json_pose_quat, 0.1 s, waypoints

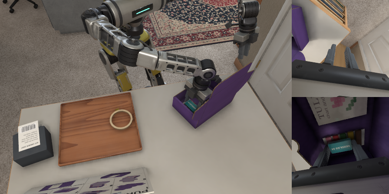R 536 -41 31, 0 -14 -99, 100 0 0, 59. L 515 284 133, 26 -1 -96, 1 100 0, 26. Base. Camera 858 -523 822, -49 35 -80, 59 80 -2
{"right": {"position": [0.536, -0.041, 0.031], "rotation": [0.049, 0.704, 0.707, -0.049], "gripper": 0.059}, "left": {"position": [0.515, 0.284, 0.133], "rotation": [0.133, 0.005, 0.991, -0.002], "gripper": 0.026}, "base": [0.000, 0.000, 0.000]}

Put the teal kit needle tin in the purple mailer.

{"right": {"position": [0.536, -0.041, 0.030], "rotation": [0.049, 0.703, 0.707, -0.048], "gripper": 0.075}, "left": {"position": [0.515, 0.284, 0.132], "rotation": [0.140, 0.005, 0.990, 0.000]}, "base": [0.001, 0.000, 0.000]}
